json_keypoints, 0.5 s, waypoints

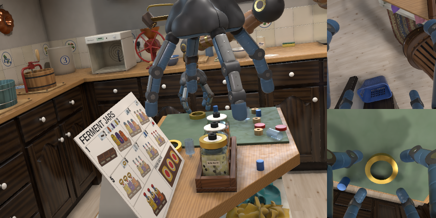R 456 -715 65, 0 2 -100, 59 -81 -1, 101, tips 0 -60 179, 60 0 179, 0 60 179, -61 0 179. L 712 190 345, 0 0 -100, 0 -100 0, 195, tips 0 110 179, 110 0 179, 0 -110 179, -110 0 179. Base. Camera 912 736 491, -19 -94 -26, -96 24 -14
{"right": {"points": [456.1, -717.2, 185.0, 420.7, -666.3, 65.8, 491.9, -764.0, 64.2], "thumb": [0.0, -60.3, 179.1], "index": [60.2, 0.2, 178.9], "middle": [0.0, 60.2, 178.7], "ring": [-60.6, 0.3, 178.8]}, "left": {"points": [711.7, 190.1, 465.0, 711.5, 82.7, 344.7, 711.6, 298.1, 345.2], "thumb": [0.0, 109.8, 178.8], "index": [109.9, 0.0, 178.8], "middle": [0.0, -109.8, 178.8], "ring": [-109.8, 0.0, 178.8]}, "base": [0.0, 0.0, 0.000]}

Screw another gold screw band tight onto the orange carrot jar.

{"right": {"points": [455.6, -721.5, 178.4, 419.2, -673.3, 58.4, 492.3, -769.6, 58.4], "thumb": [0.0, -59.8, 179.2], "index": [60.5, 0.3, 179.0], "middle": [0.5, 60.0, 178.6], "ring": [-60.4, 0.3, 178.8]}, "left": {"points": [711.6, 191.2, 464.7, 711.5, 83.7, 344.6, 711.4, 299.1, 344.9]}, "base": [-0.1, -0.1, 0.000]}
